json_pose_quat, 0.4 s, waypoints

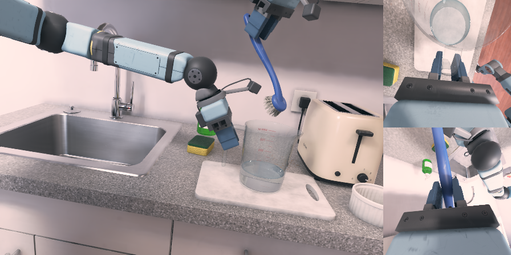R 729 193 1275, -4 47 -88, -100 -9 0, 24. L 674 175 1020, 36 -36 -86, -71 -71 0, 22. Camera 207 -271 1234, 59 76 -29, 80 -59 10
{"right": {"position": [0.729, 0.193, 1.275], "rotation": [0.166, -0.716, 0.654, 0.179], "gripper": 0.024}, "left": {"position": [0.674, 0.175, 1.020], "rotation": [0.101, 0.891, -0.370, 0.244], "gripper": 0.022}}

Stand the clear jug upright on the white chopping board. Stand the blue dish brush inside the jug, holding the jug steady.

{"right": {"position": [0.729, 0.190, 1.240], "gripper": 0.000}, "left": {"position": [0.673, 0.175, 1.021], "rotation": [0.100, 0.891, -0.370, 0.243], "gripper": 0.000}}
